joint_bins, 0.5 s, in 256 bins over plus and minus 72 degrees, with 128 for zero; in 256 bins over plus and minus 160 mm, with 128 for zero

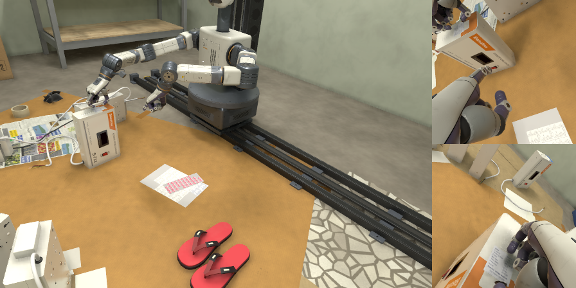R joints 79 6 -68 47 51 -61 27, 776 -25 304, 4 1 -100, 97 24 5, 28, tips 16 17 106, 16 76 108, 6 44 74, -10 40 66, -21 39 60. L joints 97 50 -96 87 104 -70 -25, 585 248 335, -13 21 -97, -50 83 24, 0, tips 33 -78 95, 26 -143 97, 5 -40 64, -10 -38 59, -22 -38 55. Torso joints 18. Base. Camera 1153 1300 962, -55 -63 -55, -78 62 7

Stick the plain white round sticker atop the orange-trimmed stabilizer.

127 125 137 115 151 135 77 74 128 128 128 128 128 128 128 128 128 128 128 128 128 128 128 124 92 131 84 132 126 116 0 128 128 128 128 128 128 128 128 128 128 128 128 128 128 128 129 128 128 128
